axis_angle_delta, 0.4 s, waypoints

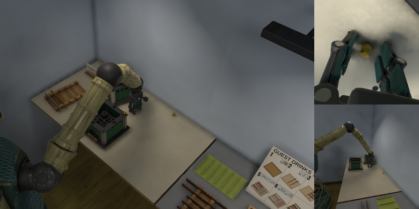R 746 -598 802, 0 0 -100, 75 -66 0, 45. Base. Camera -675 -596 2332, 69 -7 -72, -2 -100 8

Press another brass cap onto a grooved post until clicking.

position: -0.1 0.0 0.0; gripper: 0.0
base: 0.0 0.0 0.0
